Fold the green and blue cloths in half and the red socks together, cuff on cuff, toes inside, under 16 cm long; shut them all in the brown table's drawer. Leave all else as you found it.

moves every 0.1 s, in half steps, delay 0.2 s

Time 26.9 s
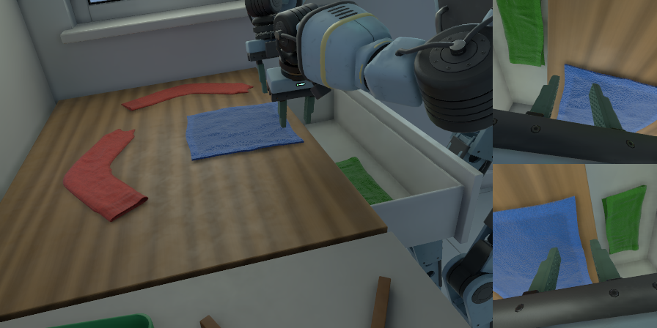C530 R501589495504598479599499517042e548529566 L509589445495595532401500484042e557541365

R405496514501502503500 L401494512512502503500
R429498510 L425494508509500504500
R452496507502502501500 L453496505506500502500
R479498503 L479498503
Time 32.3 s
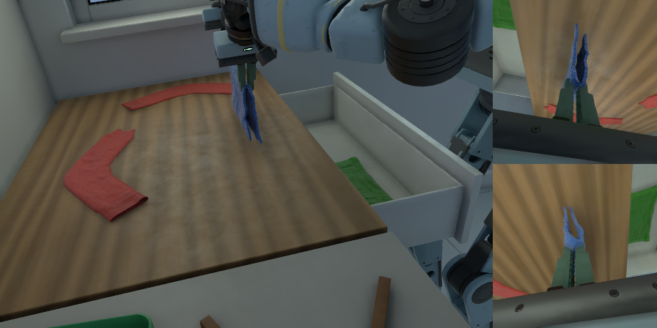C530 R482568499504598480598500518004e539523559 L492569449493592540402501481006e550530373

hold
hold
hold
hold
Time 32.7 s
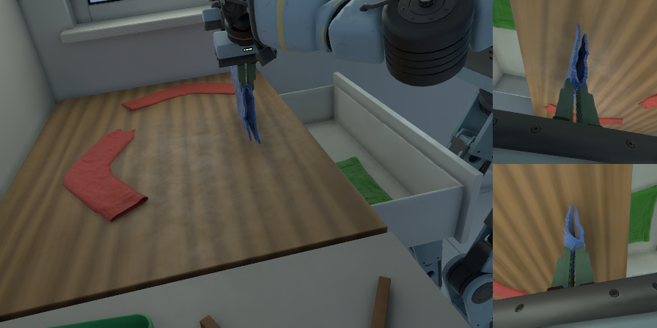C530 R482569499504598480598500518004e539523559 L492569449493592540402501481006e550530373

hold
hold
R517502497 L518500495497500501500
R537504491 L538502489494500498500
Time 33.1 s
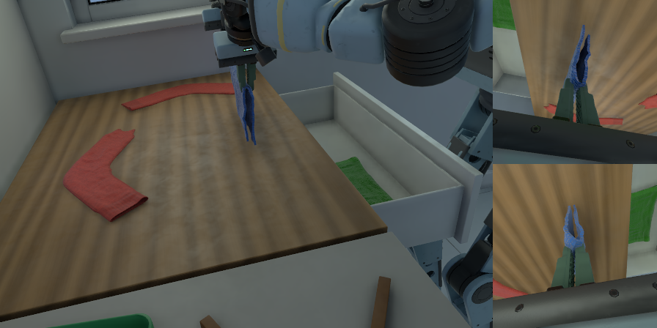C530 R482569499504598480598500518004e539523559 L492569449493592540402501481006e550530373

R566502483498498499500e525496531 L564504482488500497500
R589502477496498499500 L589504477482500498500
R603504474 L604506473479500496500
R609506473495500497500 L608508470479498496500
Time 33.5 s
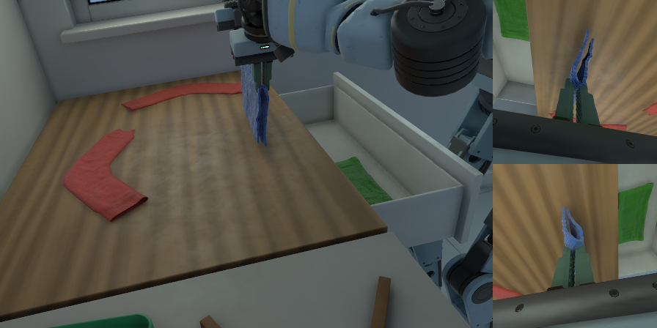C530 R495569495504598478598500519004e544523565 L505570445494595532402500481006e552533366

R606510474494500498500 L604512473479498496500
R600520475496498499500 L600522475478500497500
R587542481497498505500 L587546481479500503500
R571566487496500509500 L571568487481500507500e515526495
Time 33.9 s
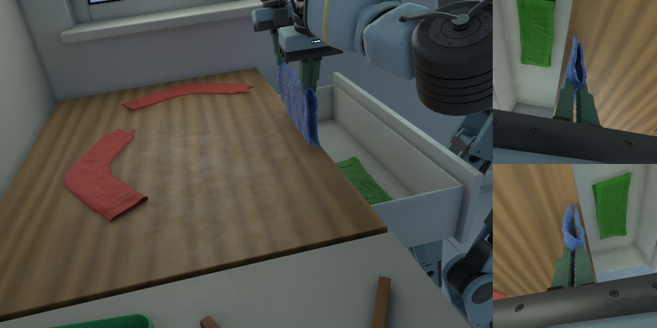C530 R518572490504597475598501519004e552524571 L528573439495599516402498480006e556536359

R552588494497500512500 L550588492483500508500e518532502
R535598497497500515500 L534600496486500510500e523538505
R520604499497500515500 L518606498492500512500e526542505
R510608499497500512500 L508606498494500513500
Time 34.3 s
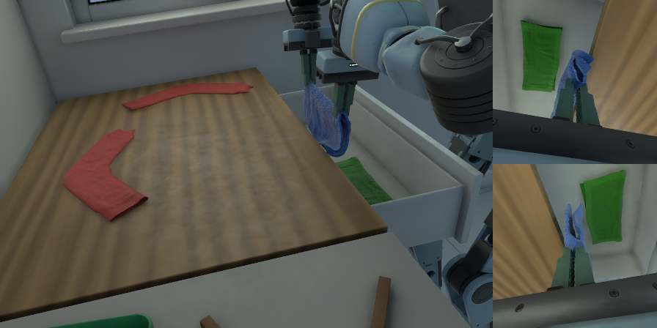C530 R530590487495596473598510519004e559529574 L540591437488599504402489481006e560543359

R506606502498498511500 L506604499498500511500
R509598504499500509500 L509596501500500507500
R520584506 L519582503499500502500
R533568508502500497500e509520494 L532568506501500496500
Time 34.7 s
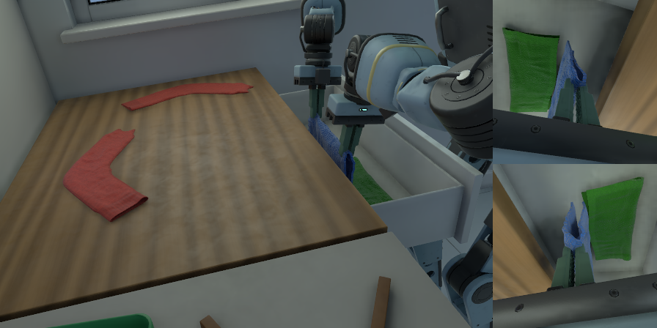C530 R532612487488595471597518519004e564538573 L542613437481598502404482481006e566553361

R547552512503500488500 L547552509503500488500
R556540513504500483500 L557542511504500483500
R563538513505500477500 L562538512504500479500
R563538513505500474500 L564538511505500474500e517516507
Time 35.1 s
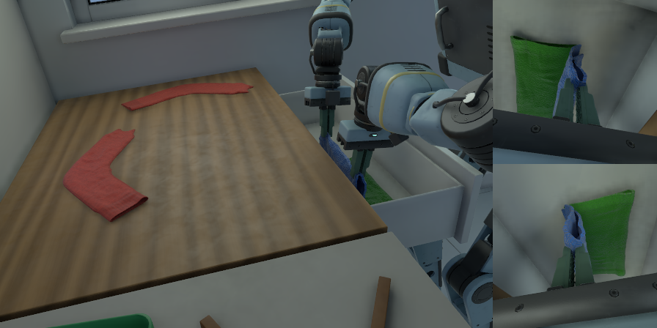C530 R542625490495596473598510519004e566541572 L552626439488599503402489481006e572559362

R559540512506500473500 L560540511504500472500
R553544513506500473500 L553542511506500473500
R544546510505500477500 L542546509505500477500
R533544508505500482500 L533544505503500481500
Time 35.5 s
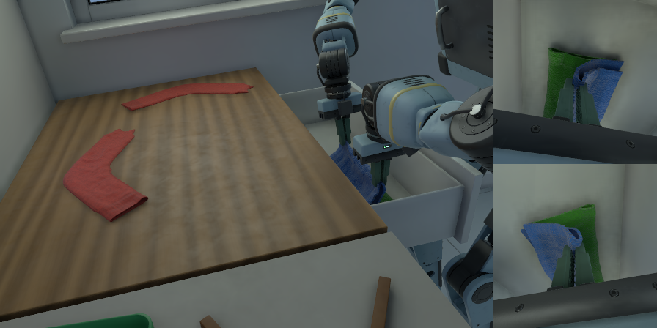C530 R555634492514596476598490519004e567545570 L565635442508599507402510481006e576563364

R523534505503498488500 L522534503502500487500
R512522503501498491500 L513522502500500493500
R506512502 L507512500501500496500
hold
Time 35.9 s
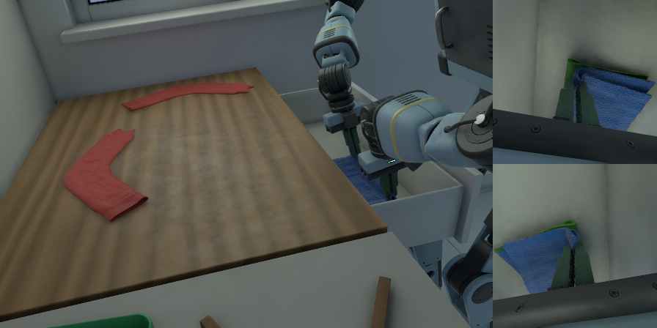C530 R560641493524595478596480519004e567548567 L570642443519598509404520481005e579566367

hold
hold
R499498502502502501528 L500498500500500500527
R499496502
R500494500501500498500 L499494502
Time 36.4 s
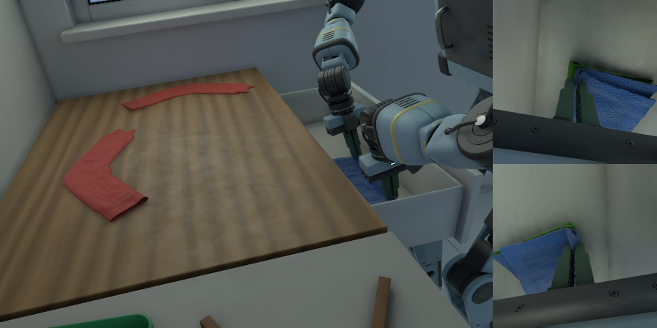C530 R561642493525595479596479519005e567549567 L570643443519598509404521481007e579566366

R498490499 L499490502
R497484498499500502500 L497484501499500502500
R494476498498500503500 L494478498498500503500
R486458496498500506500 L485460497497500508500
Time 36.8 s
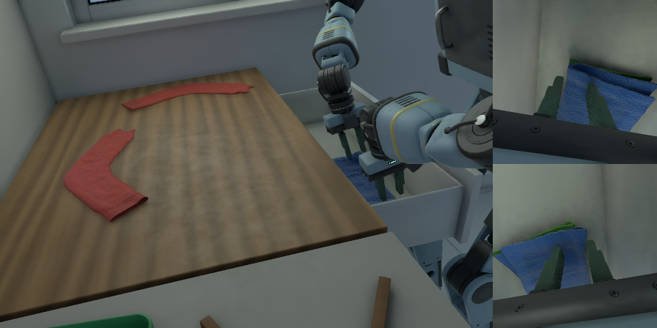C530 R560640493525595479596479519032e567548568 L570641443519598509404521481032e578565366

R476438494498500511500 L477440495498500511500
R468422494498500513500 L470422495498500513500
R466410494500500514510 L467408495500500514510e468466479
R464398493501500513500 L464396493503500514500e466460475
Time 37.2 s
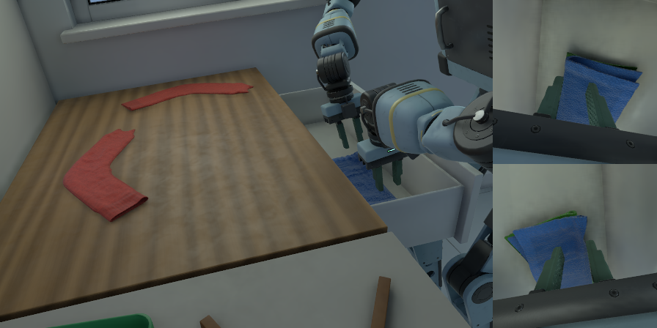C530 R556629492519596478597486519032e566542572 L566631442513599508403514481032e575562363

R464390493502500511500 L462388492504500512500e468458476
R465390491502500511500 L464390493505500511500e468456479
R467398492503500509500 L467398495506500509500
R474424495501500506500 L476422496504500508500
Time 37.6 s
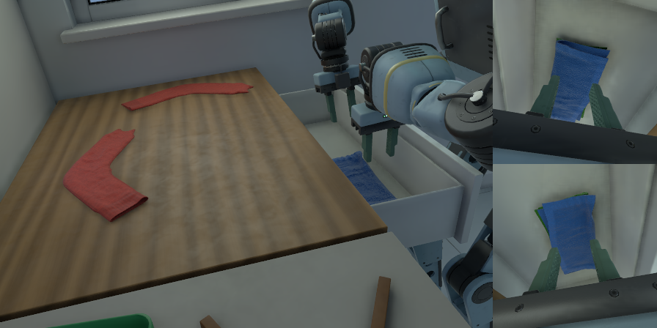C530 R548606491509597479598495519042e563533575 L558607441502599510402504481042e567552358

R483450496501500503500 L483450496
R492476497 L491476499502500501500
L497492501
hold
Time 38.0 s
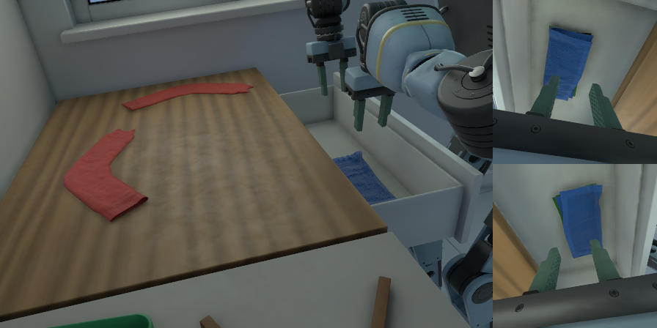C530 R544591490504598480598500519042e561529575 L554592440497599513402500481042e564547356

hold
R489492502499506502500 L493492493502494501500
R477482506499516502500 L480480482503490502500
R460468510497530501500 L467466471505484503500
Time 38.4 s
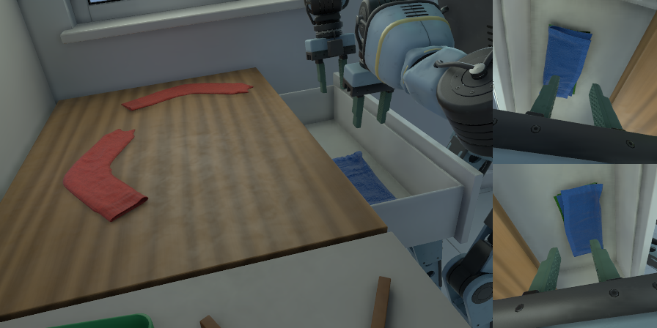C530 R543590490504598480599500517042e561529575 L553591439497599514402500479042e564547355

R444456513497540501500 L455456459508476503500
R434448517497546501500 L447446453509472504500
R431446517497548501500 L445444452509472504500
R430452519496550502500 L446446450508472503500
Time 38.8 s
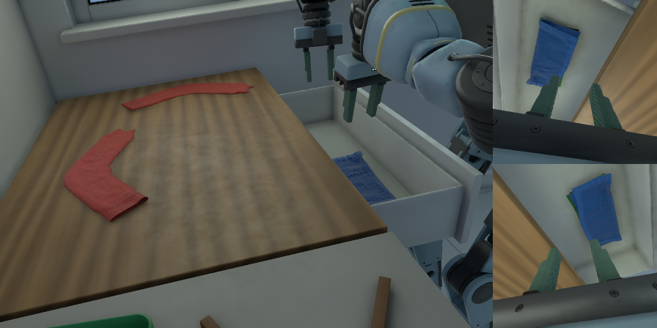C530 R532581493497597477599501489042e561524577 L544582431492598518407499463042e566543347

R432458520496550502500 L449452447508472503500
R432468523495550504500e496482502 L454462443505476503500
R431478524497548505500 L457472441503478502500
R430484526498548506500 L460478440503478502500
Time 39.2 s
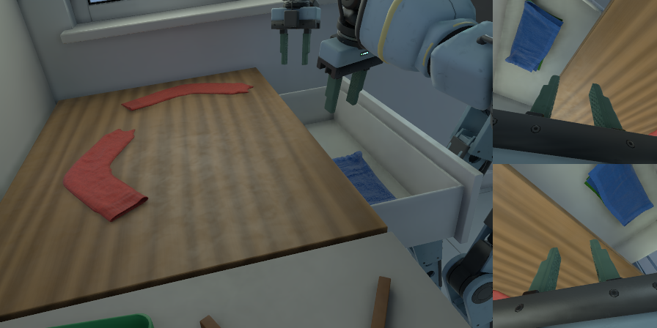C530 R517572497486596477588501452042e560520578 L533571419485597521416500445042e569537338

R432488527498550506500 L460480440502478504500
R432490527497550508500 L460482440502478504500
R432490527497548508500 L461482439501478503500
R432490527497548505500 L462482437501478503500
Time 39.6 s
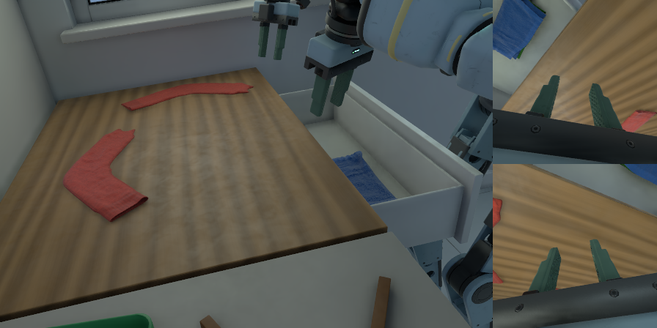C530 R501569503474595483564503423042e558520577 L524567406480596521427499432042e573534331

R432490527497550505500 L461482439502478504500
R432490527498550506500 L463482440503478502500
R430490526498548506500 L463482440502478501500e514478478
R429490528497548508500 L461482439501478503500
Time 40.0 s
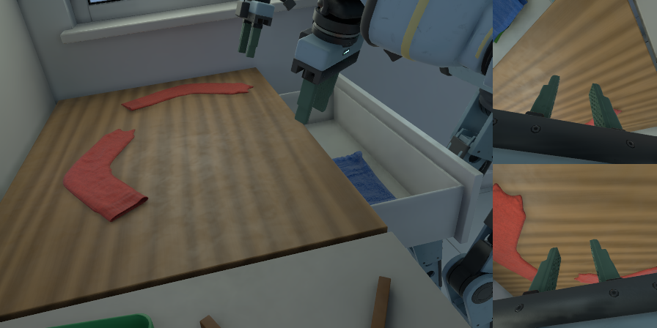C530 R486566509465593492531503405042e554523573 L516563392475595518439499421042e577531325

R431490529499548509500 L461482439501478503500
R435490527498548506500 L464482443503480502500
R441490524498544506500 L466484446503482502500
R456492516499532504500e475498476 L474488459501486503500
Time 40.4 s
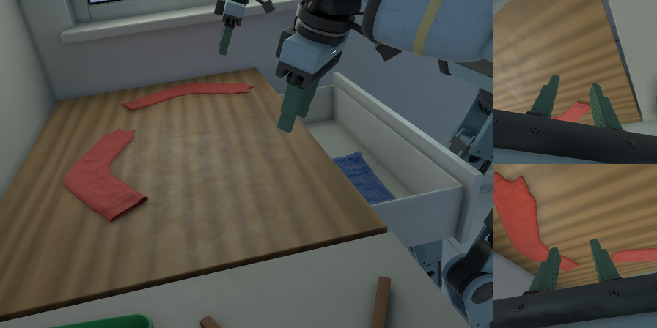C530 R471564515460592504494501400042e547525567 L507559379471594515453500412042e580527322

R472494510501520503500 L483492475499490502500
R486496507501510503500 L493496488
hold
L500500500
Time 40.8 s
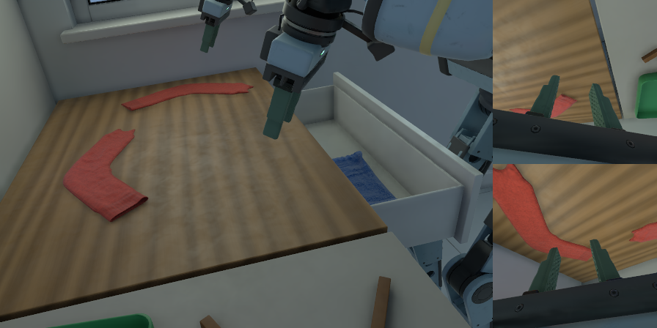C530 R464563518459591510477501403042e544525563 L503557373469594513460500408042e580526321

R500500500500500500500
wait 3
R500498500 L500498500
hold
hold
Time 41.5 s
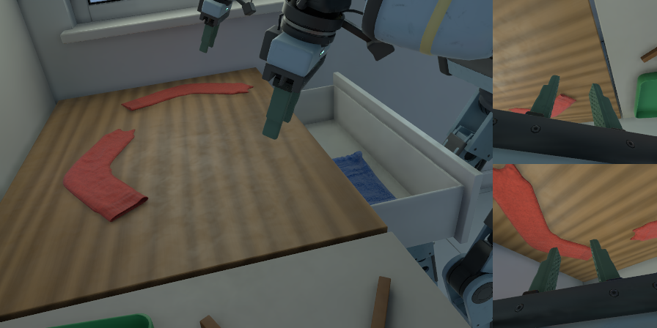C530 R464563518459591511476501403042e544525563 L503557373469594513460499408042e580526321

hold
B504499500
B516497500
B530494500
B538493500
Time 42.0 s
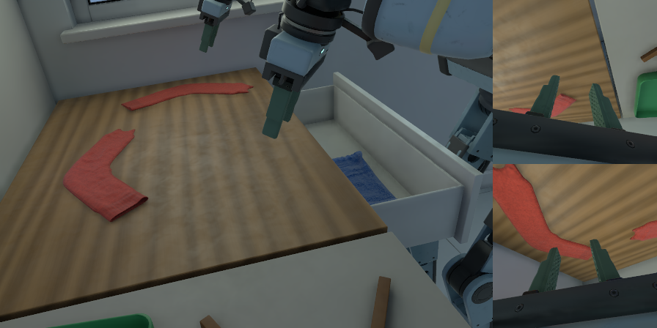C530 R464562518459591511477501403042e541525563 L503556373468594513460499408042e577525321

L490506501 B535493500
B521496500
hold
hold
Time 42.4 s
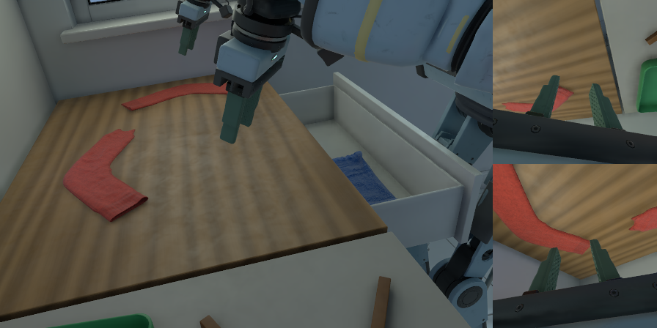C530 R446564518460591511477501403042e526525563 L485557373469594513460500408042e563526321

hold
hold
hold
hold
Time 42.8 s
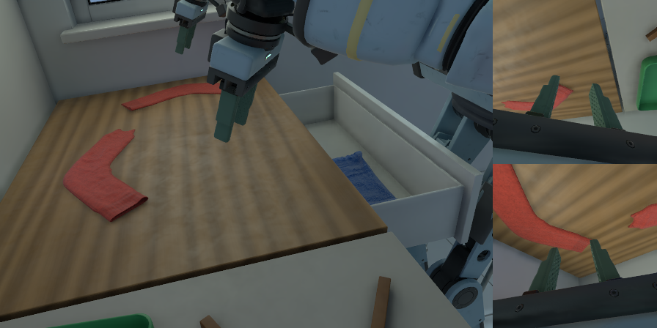C530 R448562518459591511477501403042e527525563 L487556373468594513460499408042e564525321

hold
R503502499 L502502501
R500516500501500498500e499522497 L500516500501500498500e498520503
R500534500e497552493 L500534500e493548503
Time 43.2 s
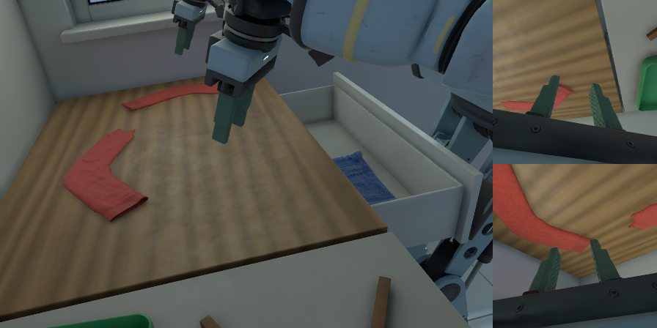C530 R448562518459591511477501403042e527525563 L487556373468594513460499408042e564526321

R501548498499500497500e496574495 L500548500499500497500e489570502
R500550500e496578495 L502550501e489576502
R500548500e496574495 L500548500e492572502
R500544500e496568495 L500544500e493564500
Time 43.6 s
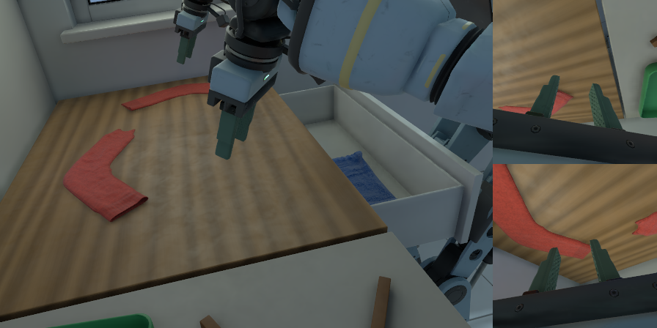C530 R448571518461591511477501403042e527539562 L487565373470595514460501408042e562539321

R500538500e496562495 L500538500e492558502
R498532499e495556497 L500532500e492552502
R498534499e496556495 L500534500e493552500
R498534499e496556495 L498536499e494552501
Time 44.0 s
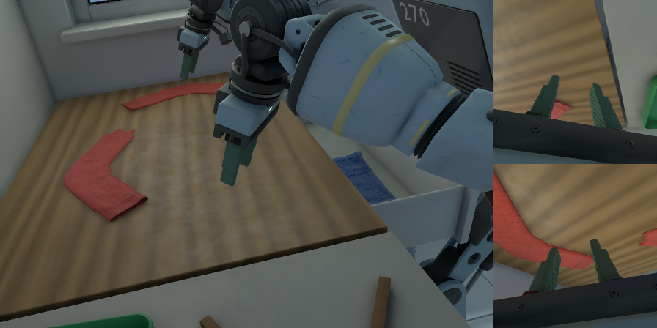C530 R448581518461591511476501403042e526553561 L487575373470594513460500408042e560552322

R498534499e497556493 L498534499e493552503
R498532499501500503500e498558492 L499534502499500502500e495552504
R500528500e498556492 L499528502e493548503
R500516500e495546489 L500516500e491538503
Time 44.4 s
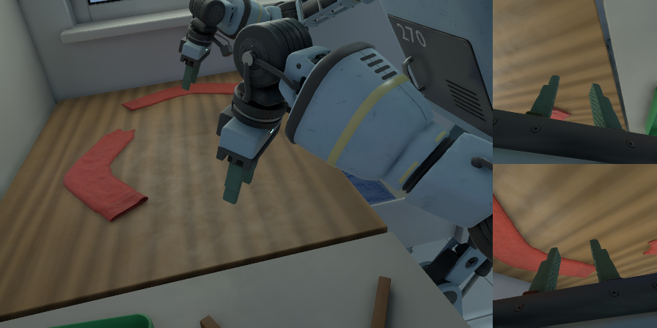C530 R448589518460591511476501403042e525566559 L487583373470594513460500408042e559564322

R497502501e497526491 L498502499501500503500e495520504
hold
L500500500500500500500
R501506498500500500500
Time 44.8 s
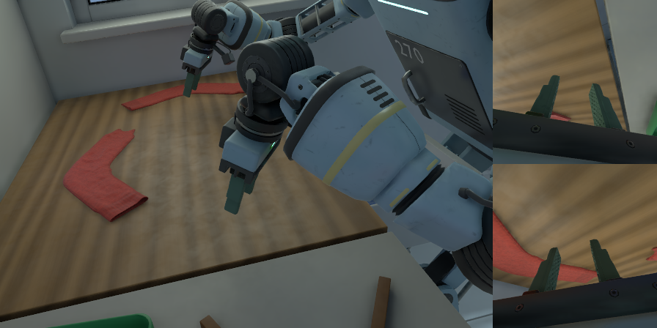C530 R448591518459591511476501403042e524572558 L487585373468594513460499408042e558569323

hold
R494500501500502500508
R481498507500508500500 L501496496499502497500
R460498514500516500500 L499488490499506497500
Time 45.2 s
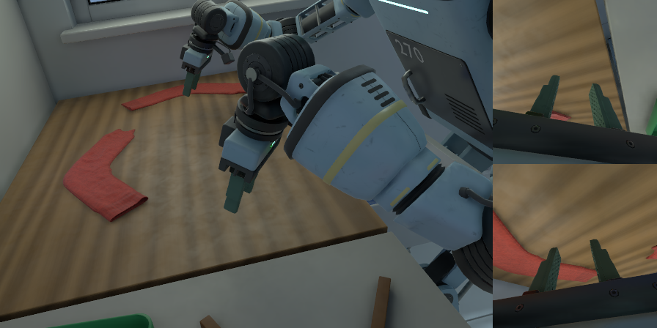C530 R448592518459591511476501403044e524572557 L487585373468594513460499408042e558569323

R434496524502528501500 L497480486499510497500
R414494529501538503500 L498474482498512496500e493466486
R403492535501542503500 L497470479497512493500e493452478
R402492536501540503500 L497470479497512493500e493450481
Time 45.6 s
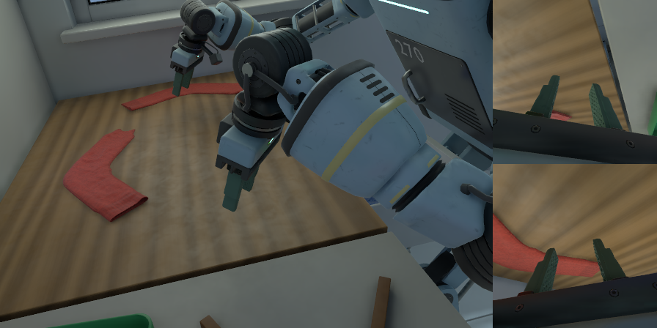C530 R437591522461591517461501408050e516570549 L486582371471595514455500411042e557565321

R409490533501538503500 L499472480497512493500e495458485
R421492529501534503500 L499476483498510496500e496470492
R440494523502526504500 L499482487499508497500e495480497
R459494516502518504500 L498486492499506497500e498482496
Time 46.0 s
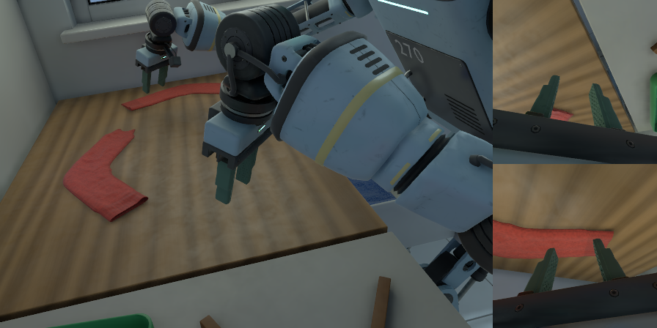C530 R416589529468590528435500424050e503560534 L486576366477596514447500415042e556556318

R479498510501510503500 Le501488496
hold
hold
hold
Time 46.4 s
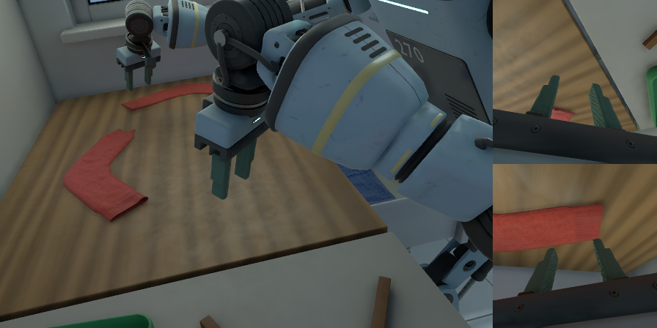C530 R409588532470590532427500432050e500555529 L486573365479597515444500417042e555553317

R498502499
R497514501
R497528501499500497500 L500500500
R496544502
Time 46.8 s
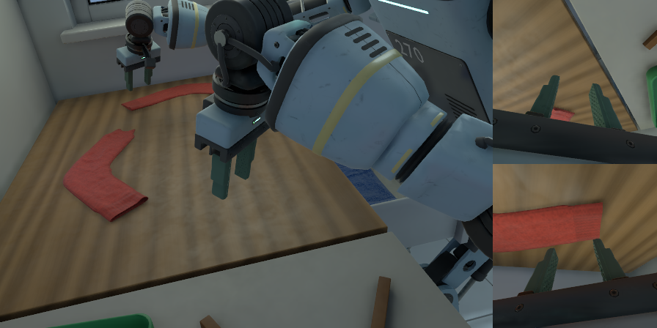C530 R409589532469590532427499432050e500556528 L486573365479597515444500417042e555553317

R494552501498500499500
R496548502
R496534502
R496520502
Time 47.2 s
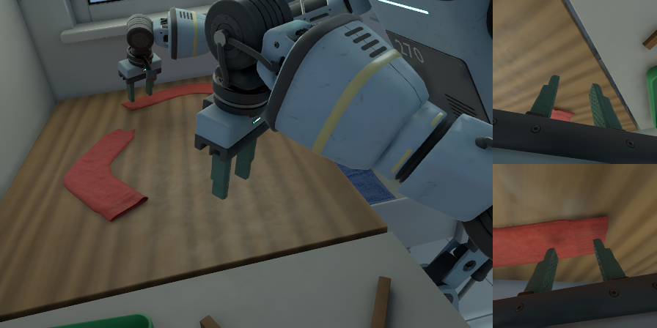C530 R408600532471591531427500432050e500558526 L486573365479597515444500417042e555553317

R496510502
R499508502
R499506502499502497500
hold
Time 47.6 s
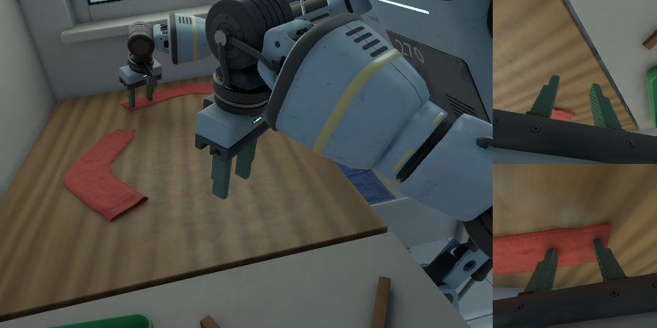C530 R407602532471590531427500432050e500558525 L486573365479597515444500417042e555553317

R499506502500500500500
R502506501
hold
hold
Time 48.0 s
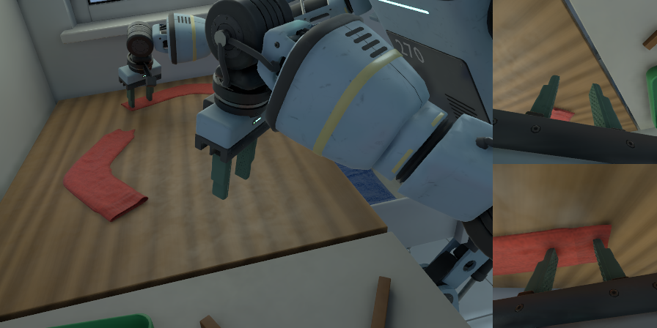C530 R407602532471591531427500432050e499557525 L486573365479597515444500417042e555553317

hold
R511508495499496497500
R524510485499490497500
R542514473498482496500
R556518462496474492500
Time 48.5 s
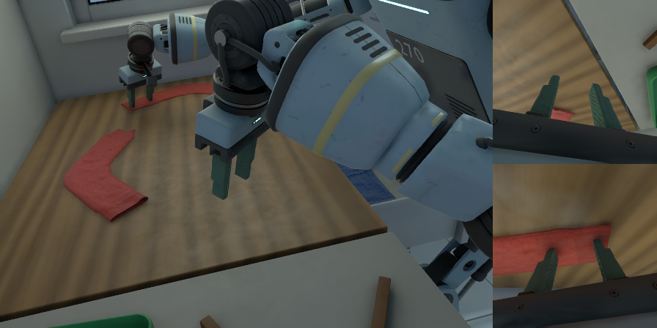C530 R408602531471591530428500430050e501560527 L486573364479597515444500417042e555553317

R563524455496468492500
R565530449497466491500
R562534445498466489500
R562538442496464488500
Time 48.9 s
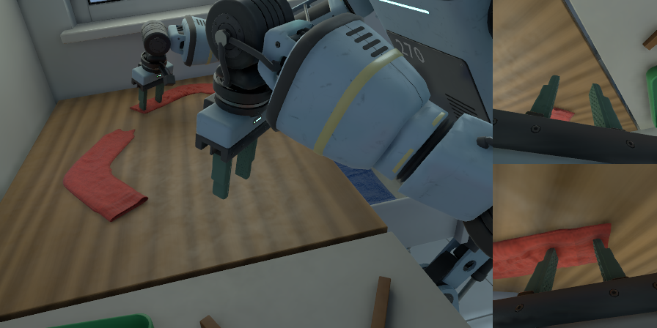C530 R419602523466591522444500417050e509570537 L486573365479597515444500417042e555553317

R561540440496464488500
R561540437497464486500
R559540431497462486500
R559540429499462487500
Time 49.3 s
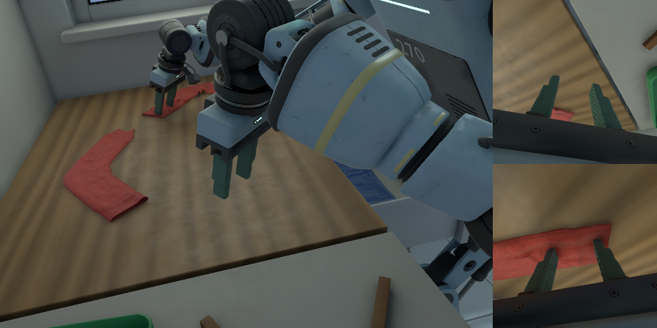C530 R431602512464592512467500406050e515575541 L486573365479597515444500417042e555553317

R558538426500464486500
R558536423500464486500
R554534421502464487500
R555532419502464487500
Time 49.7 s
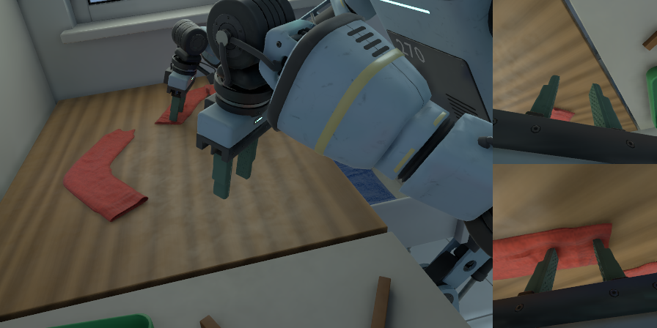C530 R442602497466594503493500400049e516578540 L486573365479597515444500417042e555553317

R554528418502466487500
R551526419502470489500
R547524418504472491500
R545520417504474491500
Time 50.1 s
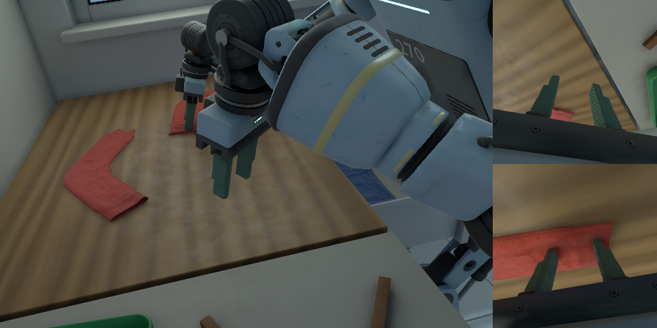C530 R452602481471596495517500401049e515581534 L486573365479597515444500417042e555553317

R542518418503476492500
R540516417503478492500
R538512417503480492500
R536510416504482493500
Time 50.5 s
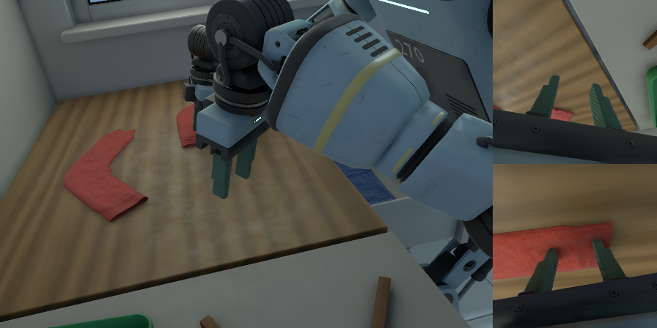C530 R460602464476597492534501406049e513582524 L486573365479597515444500417042e555553317

R532510415503484495500
R530508417502486497500
R530506417503488495500
R529506416503490495500
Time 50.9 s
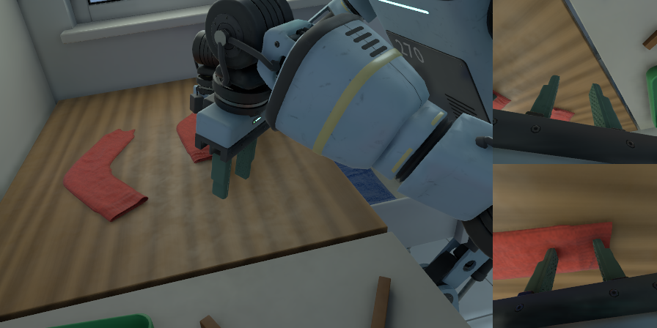C530 R467602446481598491546501411049e510582510 L486573365479597514444500417042e555553317

R525504414502490497500
R524504416502492497500
R522504419502494497500
R521504425501494498500
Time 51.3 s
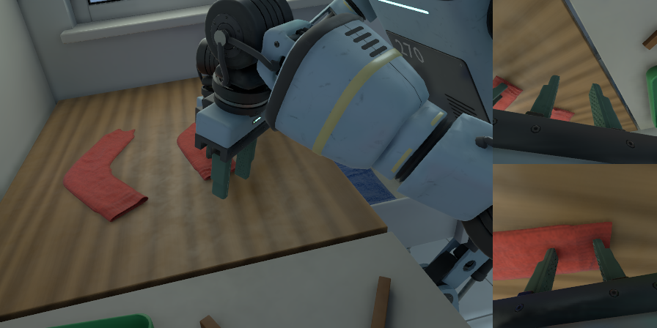C530 R473602428485598491553501415050e510579495 L486573365479597514444500417042e555553317

R516504443
R510504463501496498500
R505504482
hold
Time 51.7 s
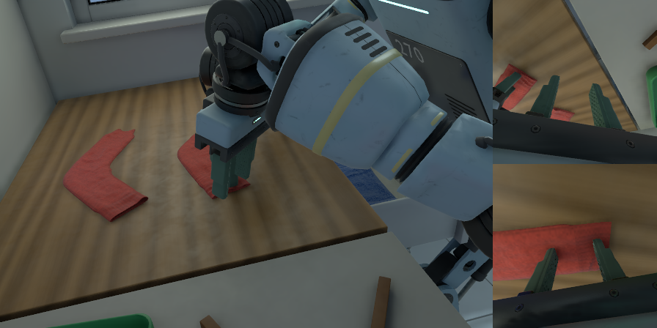C530 R477602414487599492555501417050e510577484 L486573365479597515444500417042e555553317

hold
hold
R502490501e489488505
R501472506500502500500e480474513
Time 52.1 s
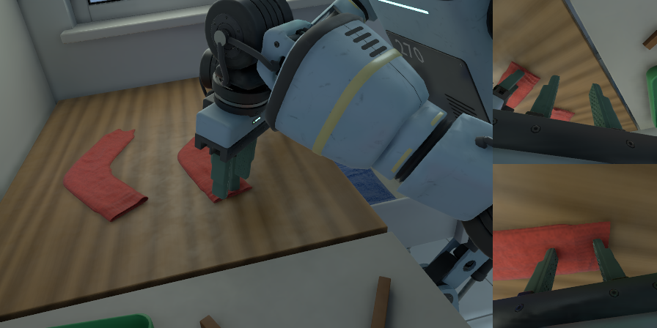C530 R477602412487599492556500417050e511576483 L486573365479597515444500417042e555553317

R501452520499510502500e470464524 L501498503500498500500
R506440538500520500492e466460537 L502498508
R509438563500532500500e465458556 L500498514500496500500
R512440580500540500500e466456573 L500496519500496500500
